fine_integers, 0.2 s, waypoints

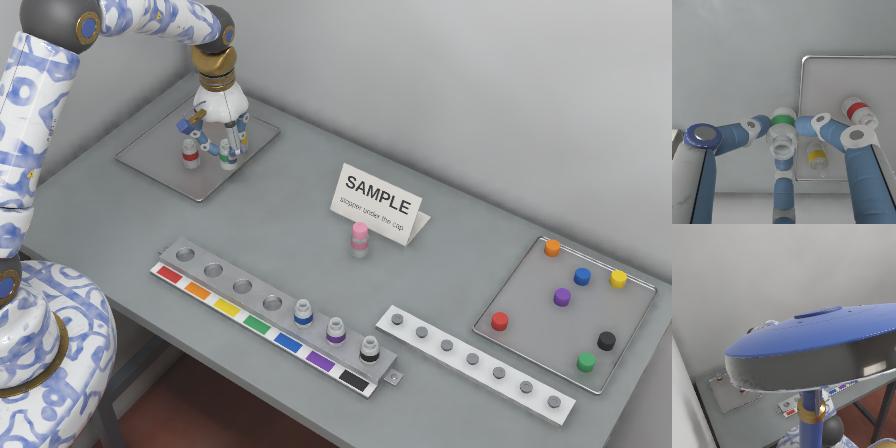R 575 29 101, 1 0 -100, 50 87 0, 24, tips 0 -22 145, 17 10 145, -16 9 145. Base. Camera -286 -795 1134, 57 39 -72, 56 -83 0
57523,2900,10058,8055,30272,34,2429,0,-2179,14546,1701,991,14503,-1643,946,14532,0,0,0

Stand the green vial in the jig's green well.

53926,-1593,9633,8070,30344,-59,964,0,-1029,14061,347,198,13813,-337,158,13799,-2,0,0
